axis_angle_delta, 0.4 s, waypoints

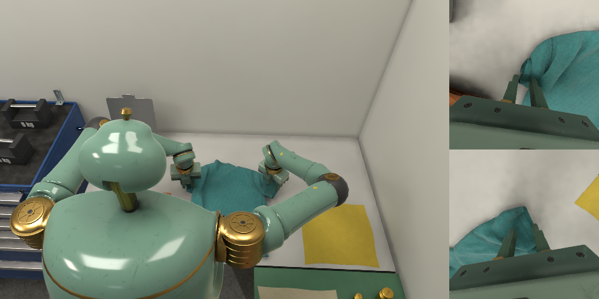R 508 -346 34, 8 -6 -100, -63 -78 0, 33. L 484 -13 33, 10 2 -100, 18 -98 0, 23. Base. Camera -321 -246 1131, 67 7 -74, 10 -100 -1

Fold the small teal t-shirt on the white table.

right position: 0.5 0.5 -0.6
left position: 0.2 0.2 -0.5
base: 0.0 0.0 0.0
